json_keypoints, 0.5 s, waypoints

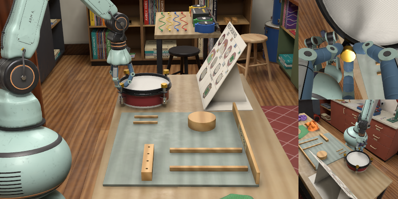R 249 -310 952, 1 -1 -100, -72 -70 0, 20, tips 0 -18 146, 16 8 146, -15 10 146. Base. Camera -1341 -509 1538, 92 5 -38, 4 -100 -3
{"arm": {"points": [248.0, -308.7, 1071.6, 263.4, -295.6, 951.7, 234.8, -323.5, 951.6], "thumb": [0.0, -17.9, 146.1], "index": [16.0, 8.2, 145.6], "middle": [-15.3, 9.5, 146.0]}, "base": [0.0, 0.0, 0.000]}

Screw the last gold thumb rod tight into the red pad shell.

{"arm": {"points": [247.3, -308.5, 1072.6, 261.3, -312.6, 952.9, 236.9, -306.1, 952.4], "thumb": [0.0, -7.8, 141.6], "index": [3.0, 2.1, 139.2], "middle": [-3.0, 0.0, 139.0]}, "base": [0.1, 0.1, 0.000]}
